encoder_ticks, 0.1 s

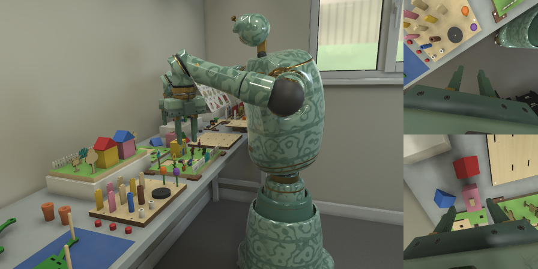R joints 112 51 -102 110 125 -101 31, 488 -239 103, 1 0 -100, -85 52 -1, 70. L joints 102 72 -73 110 146 -135 14, 453 380 187, 0 0 -100, -97 -26 0, 34. Torso joints 242. Base. Camera 499 1231 420, -10 -96 -25, -99 12 -5
3327,2632,888,3305,3475,897,2401,70,3209,2866,1217,3298,3705,517,2203,34,242,0,0,2048

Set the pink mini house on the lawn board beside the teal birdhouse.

3317,2627,889,3302,3465,904,2396,70,3209,2865,1217,3297,3705,517,2203,34,242,0,0,2048
